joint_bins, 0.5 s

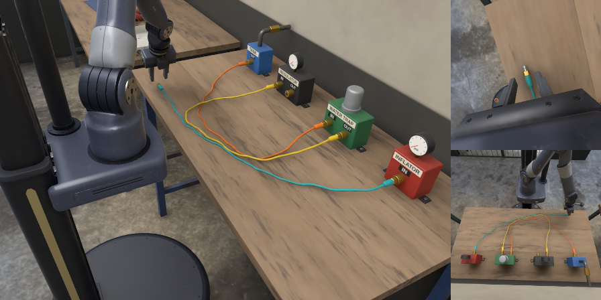R joints -53 38 104 29 24 -62, 296 383 54, 1 35 -94, 100 -1 1, 40. Torso joints 537. Base. Camera -51 -833 673, 36 70 -61, 89 -45 2

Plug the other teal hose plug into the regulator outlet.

127 129 127 127 128 129 93 128 128 128 128
